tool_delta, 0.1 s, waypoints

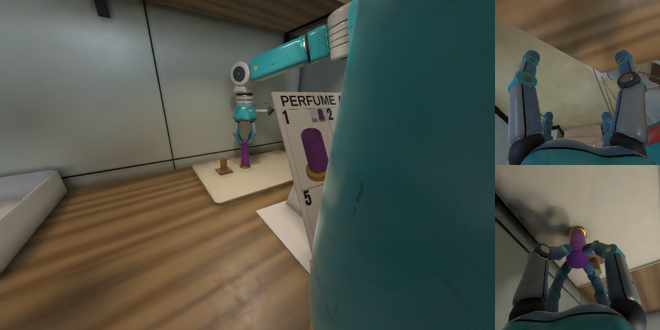R -9 155 593, 0 100 1, -69 1 -72, 26, tips 0 -19 122, 19 0 122, 0 20 122, -20 0 122. L -276 95 -52, 0 100 0, 51 0 86, 126, tips 0 73 123, 73 0 123, 0 -73 123, -73 0 123. Base. Head -60 23. Camera 260, 0 39 92, 100 0 0

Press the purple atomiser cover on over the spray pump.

R500500497500500500486t500524485i468500479m500466477r533500477 L500500500500500500500 B500500500 E505501
